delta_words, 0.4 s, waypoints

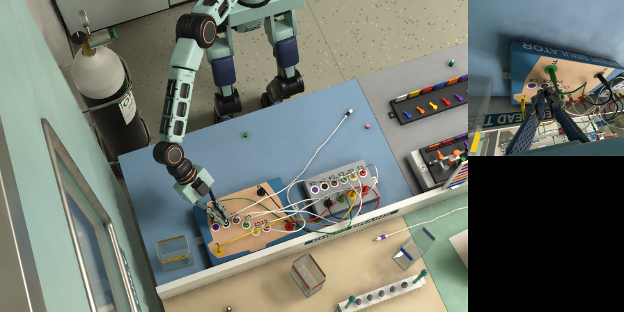R -84 1911 611, 50 76 -41, 65 -1 76, 10. Base. Camera 2838, -2 92 39, 100 2 0

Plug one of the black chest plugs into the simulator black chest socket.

R down 24 tipaway 0 close 5 B500500500
